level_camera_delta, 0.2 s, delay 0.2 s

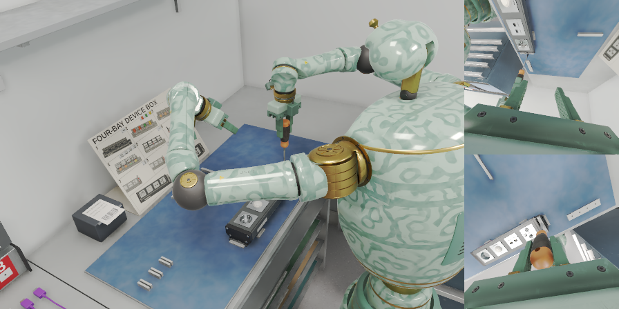R 120 690 1127, -1 100 1, 74 0 67, 33. L -64 619 1063, 50 73 46, -68 0 73, 55. Base. Camera 904, -4 56 83, 100 8 0

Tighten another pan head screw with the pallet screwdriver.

R501502499499595500467 L500500500 B500500500
